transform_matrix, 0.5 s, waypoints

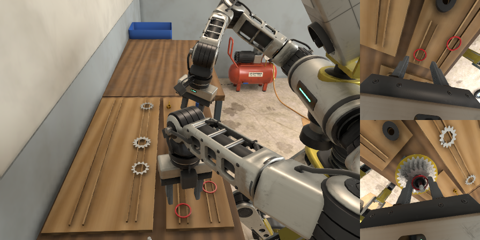R 414 -67 126, 15 -8 -98, 89 -42 17, 40. L 427 210 78, 0 0 -100, -97 -26 0, 55. Base. Camera 428 584 554, 2 -82 -57, -100 -4 1
right matrix: 0.430 0.890 0.153 0.414 0.903 -0.422 -0.084 -0.067 -0.010 0.174 -0.985 0.126; gripper: 0.040
left matrix: 0.257 -0.966 0.003 0.427 -0.966 -0.257 0.001 0.210 0.000 -0.003 -1.000 0.078; gripper: 0.055
base: 0.000 0.000 0.000

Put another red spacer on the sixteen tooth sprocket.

right matrix: 0.429 0.901 0.068 0.415 0.903 -0.426 -0.048 -0.068 -0.014 0.082 -0.997 0.119; gripper: 0.031
left matrix: 0.257 -0.966 0.002 0.427 -0.966 -0.257 0.001 0.209 0.000 -0.002 -1.000 0.078
